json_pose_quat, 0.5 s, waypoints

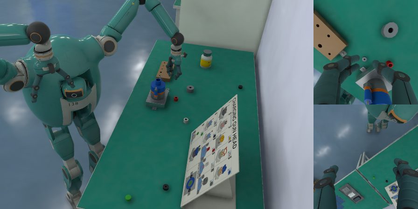R 322 -187 395, 0 0 -100, 0 100 0, 126, tips 0 -75 146, 12 74 147, -12 74 147. L 242 558 98, -1 -2 -100, 99 -16 0, 28, tips 0 24 145, 12 -22 146, -12 -22 146. Base. Camera 1214 -500 1067, -55 53 -64, 67 74 3
{"right": {"position": [0.322, -0.187, 0.395], "rotation": [0.002, 0.000, 1.000, 0.000], "gripper": 0.126, "thumb": [0.000, -0.075, 0.146], "index": [0.012, 0.074, 0.147], "middle": [-0.012, 0.074, 0.147]}, "left": {"position": [0.242, 0.558, 0.098], "rotation": [0.007, 0.761, 0.649, -0.010], "gripper": 0.028, "thumb": [0.000, 0.024, 0.145], "index": [0.012, -0.022, 0.146], "middle": [-0.012, -0.022, 0.146]}, "base": [0.000, 0.000, 0.000]}

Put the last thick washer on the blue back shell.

{"left": {"position": [0.240, 0.526, 0.038], "rotation": [0.005, 0.697, 0.717, -0.001], "gripper": 0.029}}
